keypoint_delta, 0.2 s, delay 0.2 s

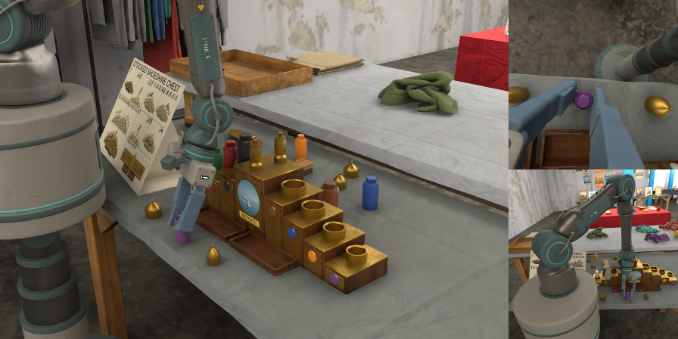R -182 578 1121, -34 93 -17, -42 1 91, 28. Base. Camera 1340, -1 38 92, 100 3 0

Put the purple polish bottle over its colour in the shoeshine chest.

R520429476499500515518500461
